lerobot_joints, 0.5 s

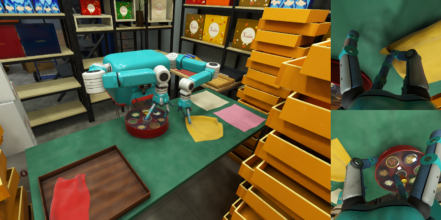R joints 100 45 -72 95 -78 94 60, 468 -114 154, -1 0 -100, -98 -19 1, 50, tips 0 -32 123, 96 0 108, 0 32 123, -96 0 108. L joints 85 43 -74 109 -92 87 160, 415 105 33, 0 1 -100, 23 97 1, 0, tips 0 22 122, 75 0 122, 0 13 118, -83 0 119. Torso joints 321. Base. Camera 1097 -560 648, -68 52 -52, 59 81 4
{"right_j1.pos": 99.6, "right_j2.pos": 45.3, "right_j3.pos": -72.1, "right_j4.pos": 94.9, "right_j5.pos": -77.6, "right_j6.pos": 93.8, "right_j7.pos": 60.1, "right_grip.pos": 40, "right_thumb_x.pos": 0.0, "right_thumb_y.pos": -32.1, "right_thumb_z.pos": 123.2, "right_index_x.pos": 96.5, "right_index_y.pos": 0.0, "right_index_z.pos": 108.3, "right_middle_x.pos": 0.0, "right_middle_y.pos": 31.8, "right_middle_z.pos": 122.9, "right_ring_x.pos": -96.4, "right_ring_y.pos": 0.0, "right_ring_z.pos": 108.4, "left_j1.pos": 85.4, "left_j2.pos": 42.7, "left_j3.pos": -74.4, "left_j4.pos": 109.1, "left_j5.pos": -92.4, "left_j6.pos": 86.9, "left_j7.pos": 160.4, "left_grip.pos": 0, "left_thumb_x.pos": 0.0, "left_thumb_y.pos": 22.3, "left_thumb_z.pos": 121.7, "left_index_x.pos": 75.1, "left_index_y.pos": 0.0, "left_index_z.pos": 122.2, "left_middle_x.pos": 0.0, "left_middle_y.pos": 13.2, "left_middle_z.pos": 118.3, "left_ring_x.pos": -83.5, "left_ring_y.pos": 0.0, "left_ring_z.pos": 118.5, "t1.pos": 321.1, "forward.pos": 0.0, "left.pos": 0.0, "turn_left.pos": 0.0}

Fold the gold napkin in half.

{"right_j1.pos": 100.2, "right_j2.pos": 41.0, "right_j3.pos": -72.4, "right_j4.pos": 91.6, "right_j5.pos": -78.7, "right_j6.pos": 93.7, "right_j7.pos": 54.9, "right_grip.pos": 40, "right_thumb_x.pos": 0.0, "right_thumb_y.pos": -32.2, "right_thumb_z.pos": 123.2, "right_index_x.pos": 96.7, "right_index_y.pos": 0.0, "right_index_z.pos": 108.0, "right_middle_x.pos": 0.0, "right_middle_y.pos": 31.8, "right_middle_z.pos": 122.8, "right_ring_x.pos": -96.5, "right_ring_y.pos": 0.0, "right_ring_z.pos": 107.9, "left_j1.pos": 83.5, "left_j2.pos": 48.6, "left_j3.pos": -74.0, "left_j4.pos": 121.7, "left_j5.pos": -92.5, "left_j6.pos": 86.7, "left_j7.pos": 154.2, "left_grip.pos": 0, "left_thumb_x.pos": 0.0, "left_thumb_y.pos": -1.6, "left_thumb_z.pos": 108.4, "left_index_x.pos": 75.6, "left_index_y.pos": 0.0, "left_index_z.pos": 121.8, "left_middle_x.pos": 0.0, "left_middle_y.pos": 39.9, "left_middle_z.pos": 89.6, "left_ring_x.pos": -84.5, "left_ring_y.pos": 0.0, "left_ring_z.pos": 118.2, "t1.pos": 321.1, "forward.pos": 0.1, "left.pos": 0.0, "turn_left.pos": 0.0}
